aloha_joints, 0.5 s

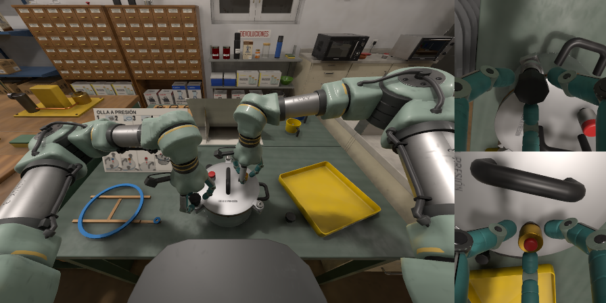R joints 108 22 -107 108 -104 90 -106, 445 -61 160, -1 0 -100, 95 -31 -1, 33, tips 0 -25 147, 22 13 146, -21 12 147. L joints 87 29 -77 131 -128 125 104, 350 97 167, 0 0 -100, 70 71 0, 40, tips 0 29 146, 23 -13 145, -25 -14 146. Torso joints 339. Base. Head 0 42. Camera 110 0 580, 74 0 -68, 0 -100 0
[1.517, 0.510, -1.344, 2.289, -2.242, 2.184, 1.811, 0.28, 0.000, 0.029, 0.146, 0.023, -0.013, 0.145, -0.025, -0.014, 0.146, 1.880, 0.384, -1.865, 1.891, -1.808, 1.569, -1.849, 0.24, 0.000, -0.025, 0.147, 0.022, 0.013, 0.146, -0.021, 0.012, 0.147, 0.339, 0.000, 0.000, 0.000, 0.000, 0.738]

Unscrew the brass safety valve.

[1.655, 0.527, -1.507, 2.286, -2.088, 1.961, 0.786, 0.32, 0.000, 0.031, 0.146, 0.026, -0.015, 0.146, -0.027, -0.015, 0.147, 1.823, 0.395, -1.788, 1.891, -1.888, 1.664, -0.731, 0.24, 0.000, -0.024, 0.147, 0.021, 0.012, 0.146, -0.022, 0.012, 0.147, 0.339, 0.000, 0.000, 0.000, -0.001, 0.739]
